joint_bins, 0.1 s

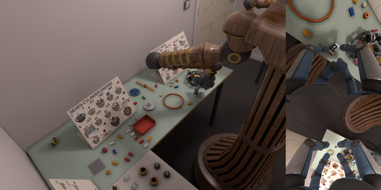R joints 76 79 -89 143 84 -100 -18, 435 -301 1116, 0 0 -100, 10 100 0, 43, tips 0 -32 179, 32 0 179, 0 31 179, -32 0 179. L joints 34 72 -132 136 32 -89 -53, 399 88 872, 31 6 -95, 93 17 32, 0, tips 0 42 179, 34 0 180, 0 26 113, -33 0 180. Torso joints 443. Base. Camera -408 981 1965, 64 -32 -70, -52 -85 -9

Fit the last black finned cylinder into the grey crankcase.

128 128 128 128 128 128 128 56 128 128 128 128 128 128 128 128 128 128 128 128 128 128 128 128 128 128 128 0 128 128 128 128 128 128 128 128 128 128 128 128 128 128 128 128
